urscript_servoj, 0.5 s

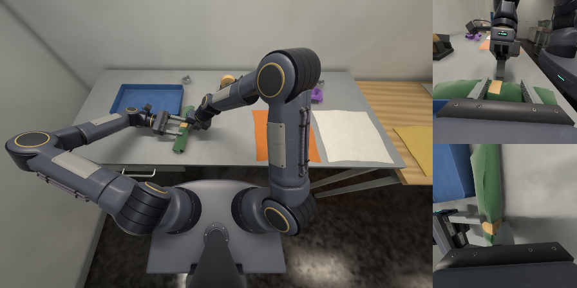R joints -34 51 -5 99 32 24 7, 435 132 871, 5 53 -85, -8 -85 -53, 0. L joints 61 60 51 97 8 65 62, 425 168 903, -9 -97 -24, -100 9 0, 70. Torso joints 495. Base. Head 0 63. Camera 36 1 1488, 45 0 -89, 0 -100 0
servoj([-0.5898, 0.8941, -0.0943, 1.7342, 0.5657, 0.4243, 0.1146]) # right
rq_move(255) # right
servoj([1.0701, 1.0490, 0.8832, 1.6870, 0.1373, 1.1370, 1.0888]) # left
rq_move(92) # left
set_torso([0.495])
set_base([0.000, 0.000, 0.0000])
set_head([-0.0016, 1.1001])

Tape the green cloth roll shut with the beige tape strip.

servoj([-0.5711, 0.8752, -0.0873, 1.7556, 0.5645, 0.4219, 0.0987]) # right
servoj([1.0677, 1.0484, 0.8816, 1.6877, 0.1356, 1.1352, 1.0908]) # left
set_base([0.000, 0.000, 0.0003])
